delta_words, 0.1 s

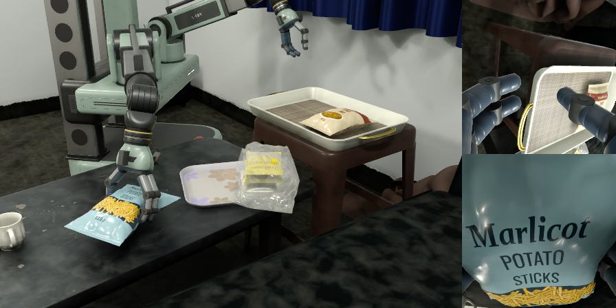R -234 545 946, -16 94 -32, 85 -3 -53, 87, tips 0 -53 145, 12 51 147, -12 52 146. L 238 367 1753, 37 82 -44, 54 -57 -62, 34, tips 0 26 145, 12 -25 147, -12 -25 147. Camera 1020, -1 40 92, 100 2 0

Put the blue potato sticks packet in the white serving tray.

R right 1 up 42 tipaway 0 close 15t500503500i500499500m500498500 L right 0 open 1t500499500i500500500m500499500
